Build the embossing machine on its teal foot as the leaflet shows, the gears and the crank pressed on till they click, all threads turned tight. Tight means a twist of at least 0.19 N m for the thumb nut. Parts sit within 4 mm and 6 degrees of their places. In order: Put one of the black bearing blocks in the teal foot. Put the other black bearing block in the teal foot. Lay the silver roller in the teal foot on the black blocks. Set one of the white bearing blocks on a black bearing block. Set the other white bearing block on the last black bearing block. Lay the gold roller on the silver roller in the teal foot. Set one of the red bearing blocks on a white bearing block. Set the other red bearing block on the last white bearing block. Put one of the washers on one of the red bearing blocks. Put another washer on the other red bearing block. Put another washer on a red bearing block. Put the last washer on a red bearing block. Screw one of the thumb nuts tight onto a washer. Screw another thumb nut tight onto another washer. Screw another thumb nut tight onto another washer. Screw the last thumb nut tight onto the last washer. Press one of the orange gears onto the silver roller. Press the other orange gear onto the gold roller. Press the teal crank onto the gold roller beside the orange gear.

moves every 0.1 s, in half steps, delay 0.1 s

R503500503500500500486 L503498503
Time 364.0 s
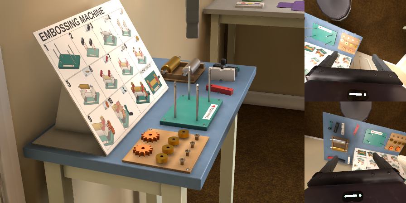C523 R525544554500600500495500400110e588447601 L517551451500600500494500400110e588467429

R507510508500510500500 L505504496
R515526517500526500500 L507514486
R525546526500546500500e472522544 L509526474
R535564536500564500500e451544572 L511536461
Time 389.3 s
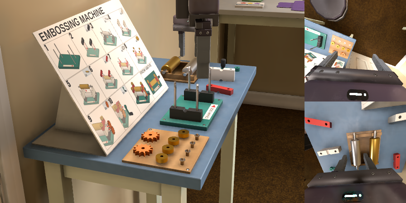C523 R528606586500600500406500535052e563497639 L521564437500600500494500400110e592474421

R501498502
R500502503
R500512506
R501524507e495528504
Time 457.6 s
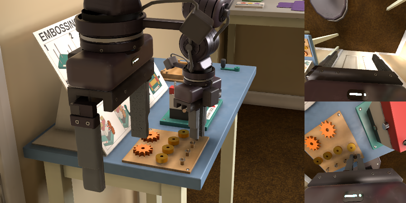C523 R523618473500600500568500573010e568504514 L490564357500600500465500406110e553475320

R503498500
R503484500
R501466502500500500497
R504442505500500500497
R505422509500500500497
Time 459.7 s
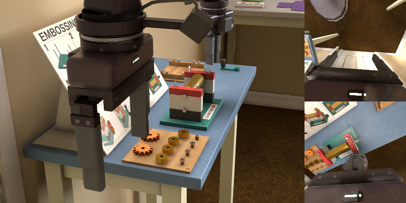C523 R536591524500600500568501573010e603493542 L490564357500600500465500406110e553475320

R502502499500500500497
R498510504502500499497
R497516508502500499497
R497516505500500500497e493520504
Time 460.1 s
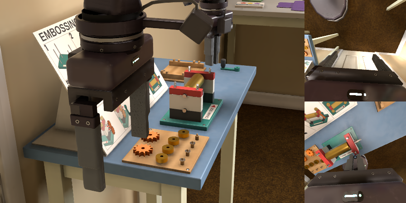C523 R536592524500600500568500573010e602494542 L490564357500600500465500406110e553475320

R500514503e498524507
R503510503501500502497
R503508500501500502497
R502512499500500500497
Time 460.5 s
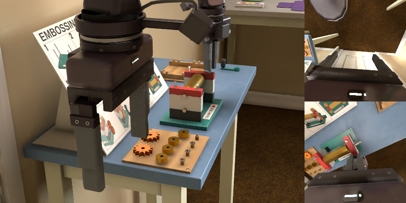C523 R535596525500600500568500573010e602497543 L490564357500600500465500406110e553475320

R502514499500500500497
R503508500500500500497
hold
hold
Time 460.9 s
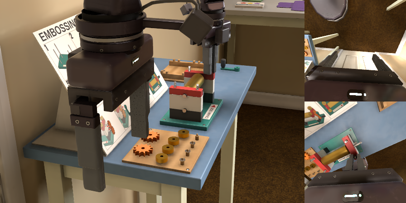C523 R535598525500600500568500573010e601498543 L490564357500600500465500406110e553475320

hold
R503498500498500501512
hold
R502500499500500500500
hold
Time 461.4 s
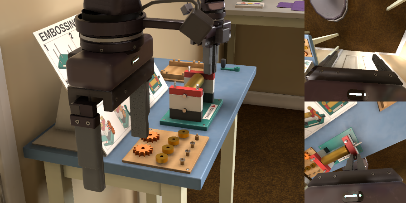C523 R535598525500600500568500573011e602498543 L490564357500600500465500406110e553475320

hold
hold
hold
hold
R503480500
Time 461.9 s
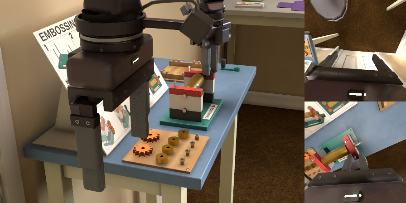C523 R535598525500600500568500573022e601498543 L490564357500600500465500406110e553475320

R502462499
R498448486
R494446466
R486470438
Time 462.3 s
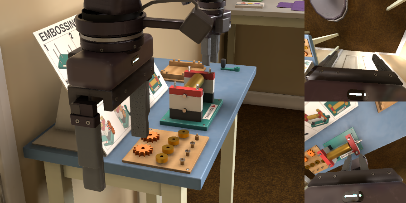C523 R535590522500600500568500573022e602496543 L490564357500600500465500406110e553475320

R480502414e447492470
R476516404
R476518404
R478518405
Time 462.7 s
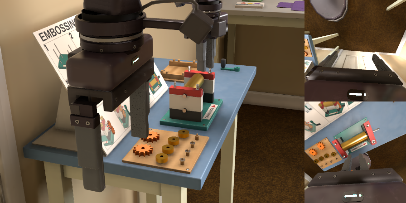C523 R530590504500600500568500573022e593494537 L490564357500600500465500406110e553475320

R479516407
R479516407
R478516405e440510441
R478524408
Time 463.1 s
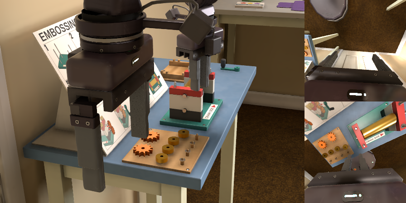C523 R524594482500600500568500573022e580497527 L490564357500600500465500406110e553475320

R480534417
R487548437
R493556461
R497550484
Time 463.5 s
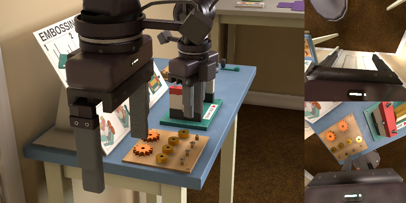C523 R520603465500600500568500573022e568502514 L490564356500600500465500406110e553475320

R500534497
R503516500
hold
hold
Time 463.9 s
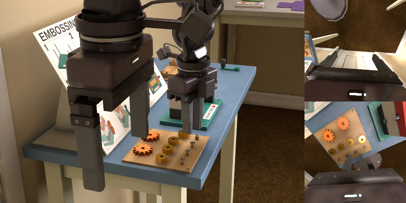C523 R519610464500600500568500573022e566507512 L490564357500600500465500406110e553475320

R504518502
R503536503
R503540503
R503532503
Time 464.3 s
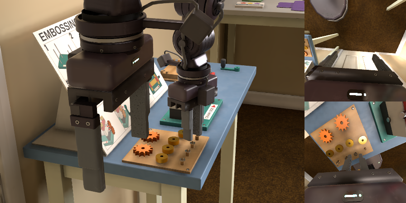C523 R519615464500600500568500573022e565509511 L490564356500600500465500406110e553475320

R504518502
R503504500
hold
R503498500500500500485
hold
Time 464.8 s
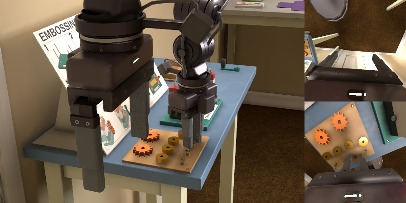C523 R519618464500600500568500573022e565512511 L490564356500600500465500406110e553475320

hold
hold
hold
hold
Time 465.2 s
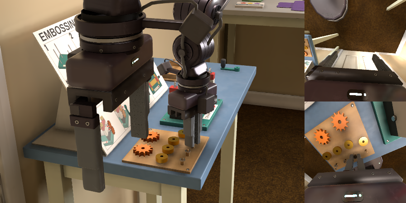C523 R519618464500600500568500573010e565512511 L490564357500600500465500406110e553475320

R501500502500500500497
R501500502500500500497
R503498500500500500497
R503498500498500501497
R503498500498500501497
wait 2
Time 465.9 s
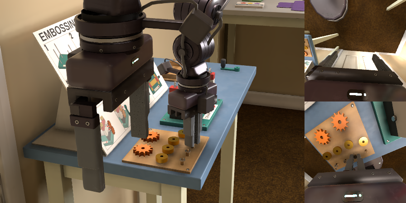C523 R519618464500600500568500573010e565512511 L490564357500600500465500406110e553475320

hold
R503484500e499486496
R503466503
R504442507500500500497
R505426514500500500497
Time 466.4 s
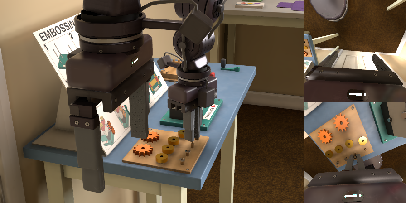C523 R520613465500600500568500573010e565509511 L490564356500600500465500406110e553475320

R509420535500500500497
R513424558500500500497
R516444579500500500497
R517464592502500499497
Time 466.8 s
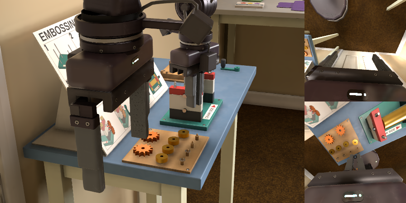C523 R521596474499600500568501573010e572500519 L490564356500600500465500406110e553475320

R517478589502500499497e541480541
R515484577500500500497
R510488557500500500497
R509494537500500500497
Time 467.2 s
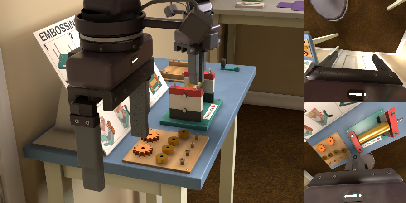C523 R524592492500600500568500573010e582495529 L490564357500600500465500406110e553474320

R506496519500500500497
R502498506500500500497
R501498502500500500497
R503500500500500500497
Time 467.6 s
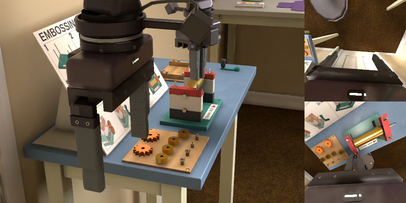C523 R524591496500600500568500573010e585495531 L490564357500600500465500406110e553475320

R503500500500500500497
R503500500500500500497
R504504502500500500497
R504514502500500500497
R503520500
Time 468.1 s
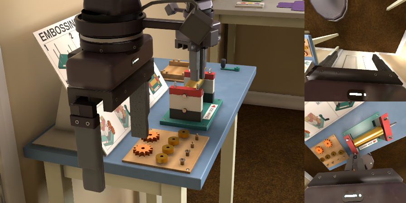C523 R525592496500600500568500573010e584495531 L490564357500600500465500406110e553475320

R503516500
R503510500
R503508500
R504510502
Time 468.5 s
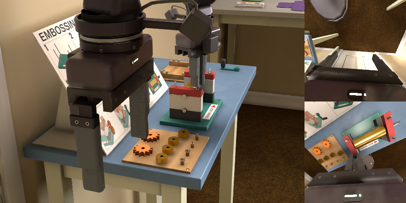C523 R525596496500600500568500573010e584497531 L490564357500600500465500406110e553475320

R504512502
R501512502
hold
hold
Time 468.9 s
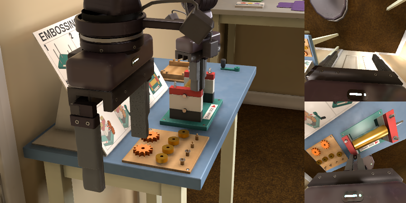C523 R525598496500600500568500573010e583498531 L490564357500600500465500406110e553475320

hold
hold
hold
hold
R503498500500500500512
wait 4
